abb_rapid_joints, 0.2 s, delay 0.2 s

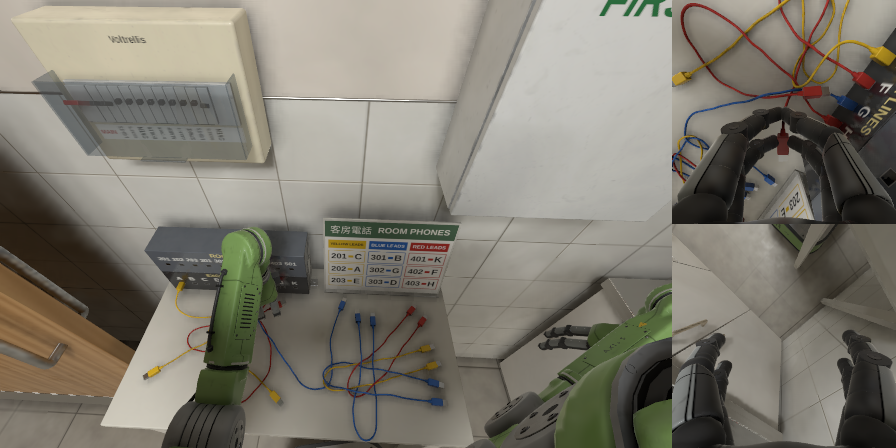R joints 66 -14 59 69 116 153 10, 242 -561 981, 0 0 -100, 77 64 0, 126, tips 18 -74 147, 18 74 147, -18 74 147, -18 -74 147. L joints -10 -9 44 78 118 149 -34, 467 133 942, -1 2 -100, 95 30 0, 0, tips 19 2 147, 18 -7 148, -18 -13 146, -18 11 146. Torso joints 808. Base. Camera 110 -10 1653, 66 -7 -75, -11 -99 0
T_ROB_R: MoveAbsJ [66.2,-13.8,59.1,69.4,116.3,152.6,10.0], vmax, fine, tool0;
T_ROB_R: g_MoveTo 126.1;
T_ROB_R: Set_thumb [18.4,-73.8,146.7];
T_ROB_R: Set_index [18.4,73.7,146.7];
T_ROB_R: Set_middle [-18.4,73.7,146.7];
T_ROB_R: Set_ring [-18.4,-73.7,146.7];
T_ROB_L: MoveAbsJ [-10.1,-9.4,43.7,78.2,118.1,148.8,-33.7], vmax, fine, tool0;
T_ROB_L: g_MoveTo 0.0;
T_ROB_L: Set_thumb [18.6,1.6,146.8];
T_ROB_L: Set_index [18.4,-7.2,148.0];
T_ROB_L: Set_middle [-18.4,-12.8,146.0];
T_ROB_L: Set_ring [-18.4,11.2,146.1];
Set_torso [808.5];
Set_base [0.0,0.0,0.0];

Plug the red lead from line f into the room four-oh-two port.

T_ROB_R: MoveAbsJ [66.2,-13.0,56.8,70.9,115.9,153.0,9.7], vmax, fine, tool0;
T_ROB_L: MoveAbsJ [-7.7,-7.1,45.4,76.1,111.6,156.6,-8.5], vmax, fine, tool0;
T_ROB_L: g_MoveTo 0.4;
T_ROB_L: Set_thumb [18.6,-20.9,131.3];
T_ROB_L: Set_index [18.4,27.8,124.0];
T_ROB_L: Set_middle [-18.4,19.7,127.5];
T_ROB_L: Set_ring [-18.4,-20.7,127.6];
Set_torso [811.6];
